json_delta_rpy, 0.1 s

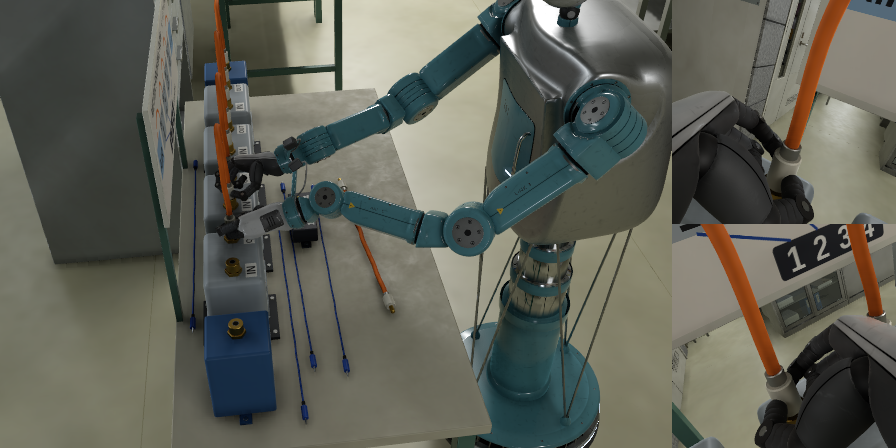R 738 -23 222, 63 61 -48, 71 -71 2, 7, tips 19 32 106, 18 62 109, 7 45 63. L 738 74 222, 65 -57 -51, -70 -70 -10, 7, tips 19 -32 106, 19 -62 108, 6 -45 63. Base. Camera 676 1297 1204, -10 -77 -63, -99 14 -1

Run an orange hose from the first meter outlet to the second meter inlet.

{"right": {"grip": 0.09, "thumb": {"thumb_x": -0.1, "thumb_y": -1.1, "thumb_z": 0.1}, "index": {"index_x": 0.0, "index_y": 1.2, "index_z": -0.9}}, "left": {"grip": 0.08, "index": {"index_x": 0.7, "index_y": -1.2, "index_z": 0.2}}}
